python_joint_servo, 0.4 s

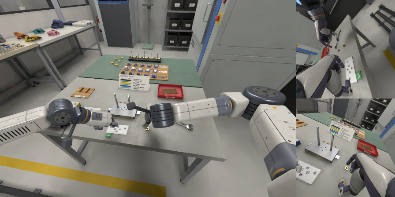R joints 82 30 -94 126 39 -86 116, 468 -3 77, 6 30 -95, 98 -18 1, 40, tips 15 9 117, 15 85 117, 6 43 74, -10 41 66, -22 39 59. L joints 71 69 -83 126 83 -46 -32, 445 183 52, 27 4 -96, -15 99 0, 26, tips 16 -19 106, 16 -75 108, 6 -44 75, -10 -40 66, -21 -39 60. Torso joints 557. Base. Head -2 43. Camera 133 -4 534, 73 -3 -68, -4 -100 0
right.servo_j([1.430, 0.518, -1.640, 2.207, 0.678, -1.494, 2.028])
right.gripper.move(0.040)
right.move_thumb(0.015, 0.009, 0.117)
right.move_index(0.015, 0.085, 0.117)
right.move_middle(0.006, 0.043, 0.074)
right.move_ring(-0.010, 0.041, 0.066)
right.move_little(-0.022, 0.039, 0.059)
left.servo_j([1.247, 1.213, -1.456, 2.205, 1.441, -0.794, -0.554])
left.gripper.move(0.026)
left.move_thumb(0.016, -0.019, 0.106)
left.move_index(0.016, -0.075, 0.108)
left.move_middle(0.006, -0.044, 0.075)
left.move_ring(-0.010, -0.040, 0.066)
left.move_little(-0.021, -0.039, 0.060)
torso.move(0.557)
base.move(0.000, 0.000, 0.000)
head.move(-0.043, 0.749)

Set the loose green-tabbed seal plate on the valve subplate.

right.servo_j([1.372, 0.237, -1.673, 2.026, 0.622, -1.558, 2.114])
right.move_little(-0.021, 0.039, 0.059)
left.servo_j([1.233, 1.231, -1.445, 2.145, 1.698, -0.816, -1.029])
left.move_middle(0.006, -0.044, 0.074)
left.move_ring(-0.010, -0.040, 0.065)
